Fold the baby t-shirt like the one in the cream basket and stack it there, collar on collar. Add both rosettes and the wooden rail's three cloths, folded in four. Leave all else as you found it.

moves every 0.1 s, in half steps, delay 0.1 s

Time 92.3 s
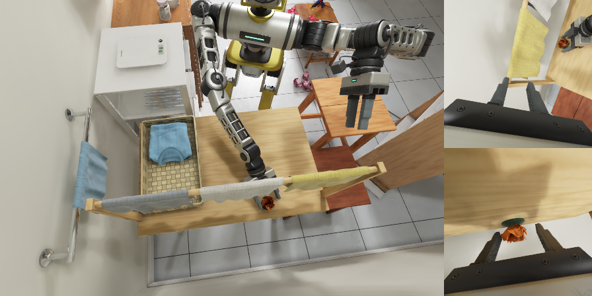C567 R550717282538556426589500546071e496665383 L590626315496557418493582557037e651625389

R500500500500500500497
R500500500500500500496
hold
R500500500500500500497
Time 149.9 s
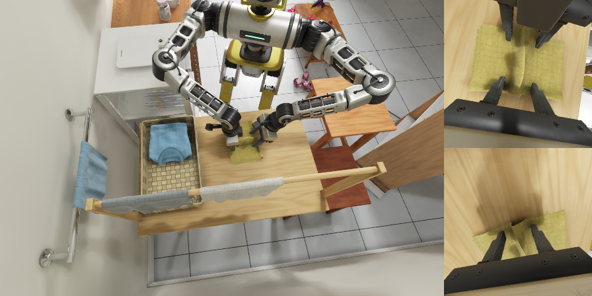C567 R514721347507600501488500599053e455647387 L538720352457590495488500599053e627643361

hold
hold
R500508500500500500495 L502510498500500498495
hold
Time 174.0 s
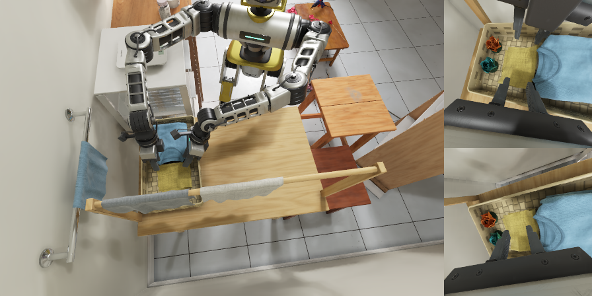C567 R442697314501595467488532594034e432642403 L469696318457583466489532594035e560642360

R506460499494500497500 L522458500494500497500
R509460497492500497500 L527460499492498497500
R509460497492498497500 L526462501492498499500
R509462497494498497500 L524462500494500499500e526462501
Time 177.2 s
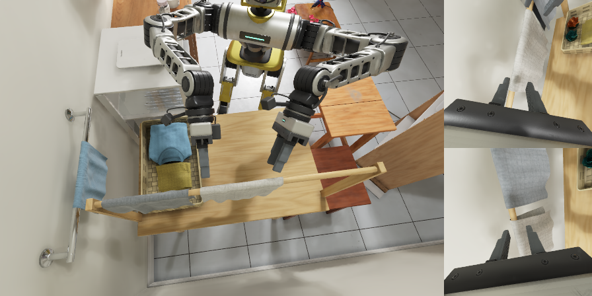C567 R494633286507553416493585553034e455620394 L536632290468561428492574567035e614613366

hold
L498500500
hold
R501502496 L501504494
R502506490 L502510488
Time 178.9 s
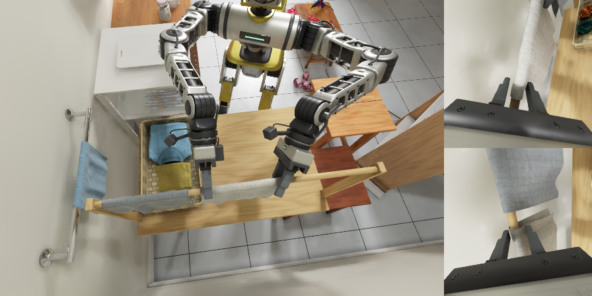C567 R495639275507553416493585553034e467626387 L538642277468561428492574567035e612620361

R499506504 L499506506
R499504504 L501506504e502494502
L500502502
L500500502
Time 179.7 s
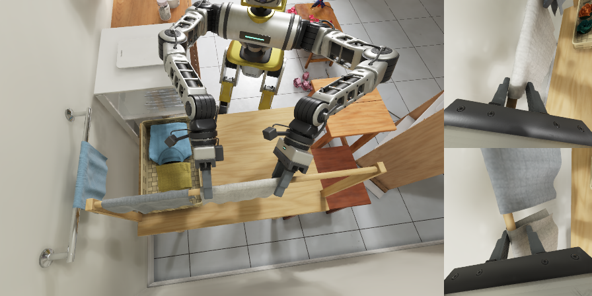C567 R495641275507553415493585553034e465627387 L538644278468561428491574566035e612619362

R500500502 L499496504
L499494508
R500498502 L498492510
R499498504 L499492508
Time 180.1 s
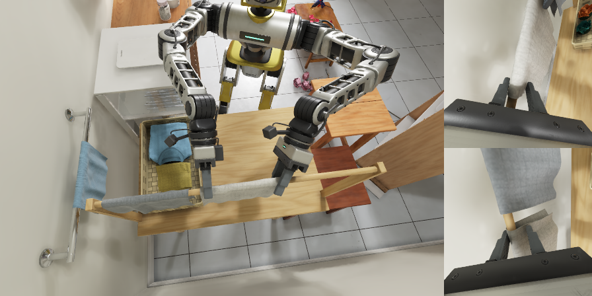C567 R495641275507553416493585553034e465626387 L538643279468561428491574566035e613619362

L499492508
L499492508
R500500502 L499492508
R499498504500502500497 L499494508500500500497
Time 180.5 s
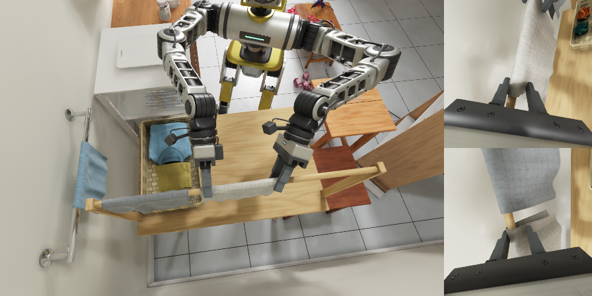C567 R495640276507553416493585553034e464626388 L538641281468561428491574566035e613618363

R500496502500502500508 L499494504500500498496
R500500500500500500497 L500496500500500498497
R500498498 L500498498
R500498498502500500497 L500498498500500500497
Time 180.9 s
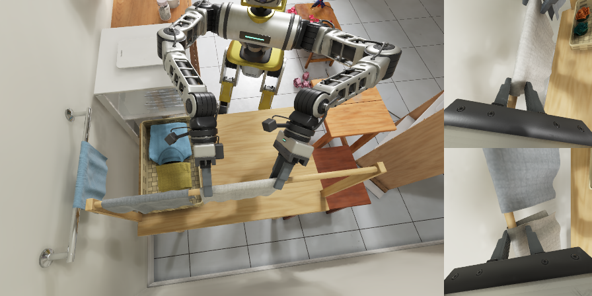C567 R495639276507552415493585552029e464626388 L537640282469561428492574566029e613617363

R500496498 L501496496
R500498498500500500497 L501496496500500500497
R500496498 L501496496
R500496498500500498497 L500496498500500500497
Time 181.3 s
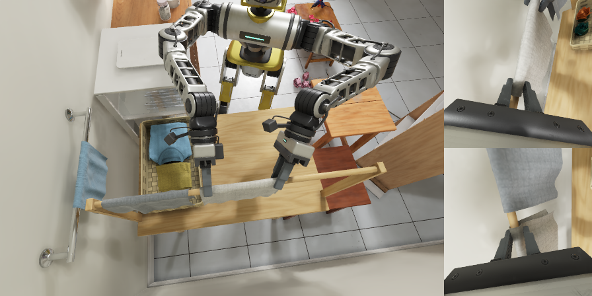C567 R495639276507553415493585552023e466626388 L538639281468561428492574566023e612617363

L500498498
R500500500500500500497 L500498498500500500497
hold
hold
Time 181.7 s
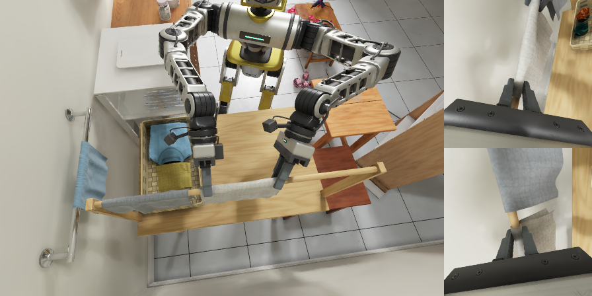C567 R495638275507553415494585553019e466626387 L538639281469562428492574567019e612617363

L500498498
hold
hold
hold
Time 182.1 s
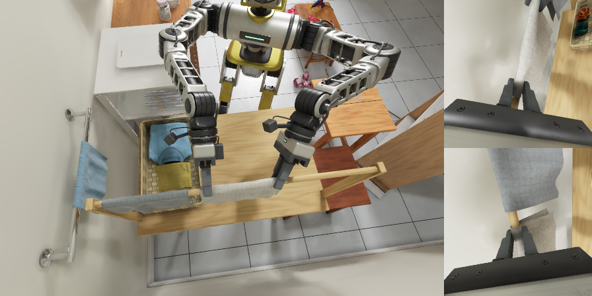C567 R495638275507553415494585552019e466626388 L538639281469562428492574567019e612617363

L500500500500502500496
L500502500500502502517
L500502502
L500504502
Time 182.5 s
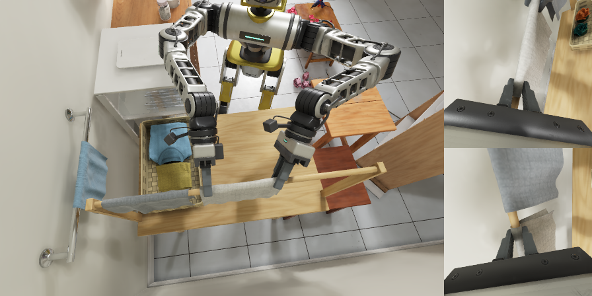C567 R495638275507553415494585552019e466626388 L538639281468561428492574567030e613618363

L501508496
L502512488
L502514486
L500514488
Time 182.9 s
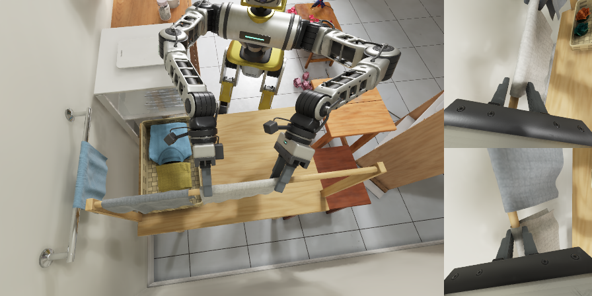C567 R495638275507553415494585552019e466626388 L538640280467561428492574567036e613618362

L499512494
L500508502
L501506506
L501506506
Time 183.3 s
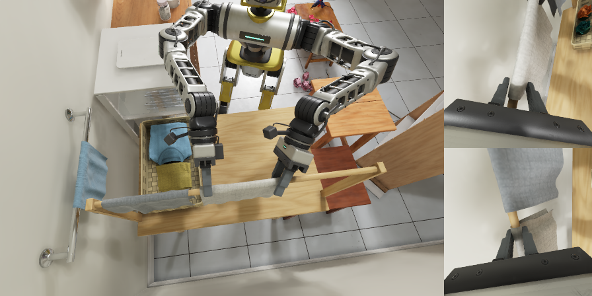C567 R495638275507553415494585552019e466626388 L538643279467561428492574567036e612620362

L499504504
hold
L500504502500500498500
hold
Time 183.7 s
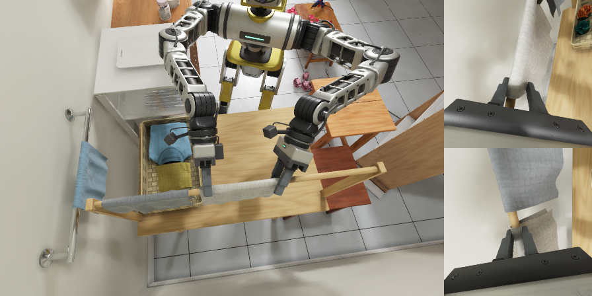C567 R495638275507553415494585552019e466626388 L538643279467561428492574567037e613620362

hold
L499500506
L499498508
L498496510
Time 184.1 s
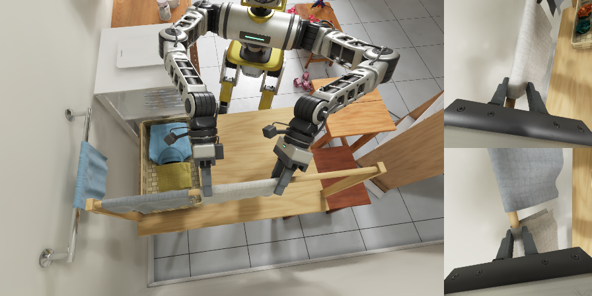C567 R495638275507553415494585552019e466626388 L538643279468561428492574566037e613620362

L496496511
L496496511
L498496512
L498496512
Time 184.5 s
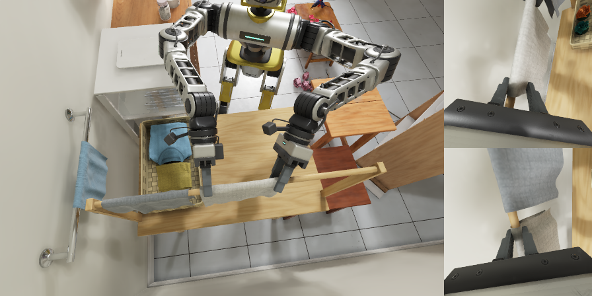C567 R495638275507553415494585552019e466626388 L538642281468561428492574566037e613619362

L498496510500500500497
L499498506500500500496
L497498504502500500508
L498500502502500500497e495490503
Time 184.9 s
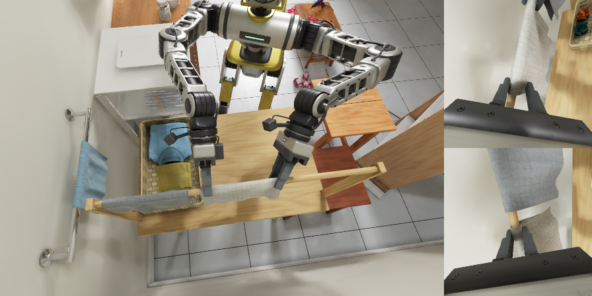C567 R495638275507553415494585552019e466626388 L538640282468560427492575566033e614618363

L498498500e495490503
L500498498e496498499
L500498498502500498497
L501496496
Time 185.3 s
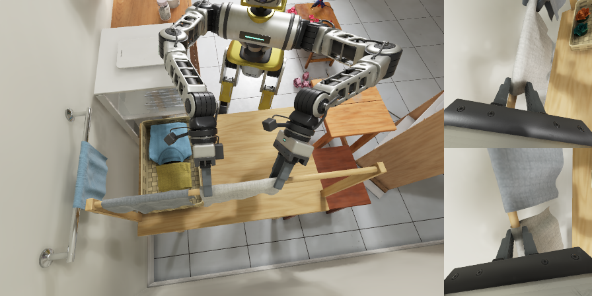C567 R495638275507553415494585552019e466626388 L538640282468561427491574566031e613617363

L499496496500500500497
hold
L500498498500500500497
hold
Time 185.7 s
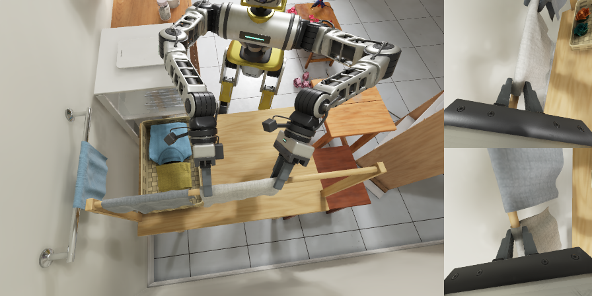C567 R495638275507553415494585552019e466626388 L537639281468561428492574567025e612617363

L500500500500500500497
hold
L500502500500500500497
hold
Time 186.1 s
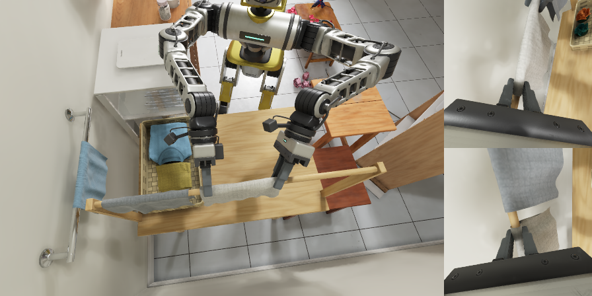C567 R495638275507553415494585552019e466626388 L537639281468561428492574567019e612617363

hold
hold
hold
hold
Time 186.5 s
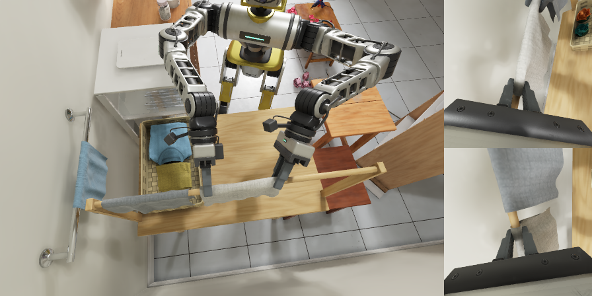C567 R495638275507553415494585552019e466626388 L538639281468561428492574566018e612617363

hold
R500498502 L501500504
R499496504 L501498506
R499496506 L499496506
R499494508 L499496508
R499494508 L498494510
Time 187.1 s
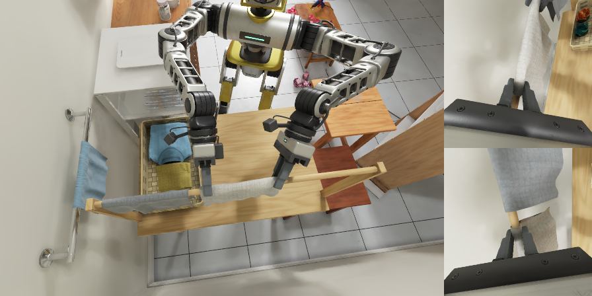C567 R495638276507553415493585553019e465625388 L538639281468561428492574566018e612617363

R498494510 L498492512
R498492510 L498492512
R498494510 L498492512
R499494508 L498492512
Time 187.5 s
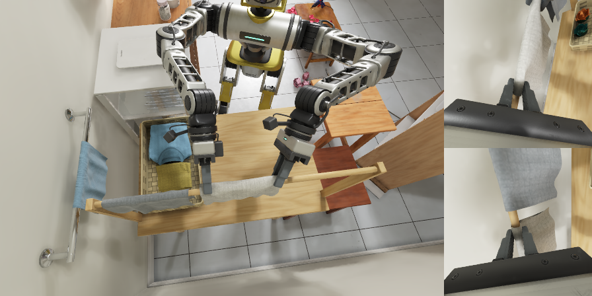C567 R495637277507553415493585553019e464625389 L538638282469561428492574566018e613616363

R499494508 L496492511
R498494510500500500497 L496492511
R499494508 L496492511
R499494506500500500497 L496494511
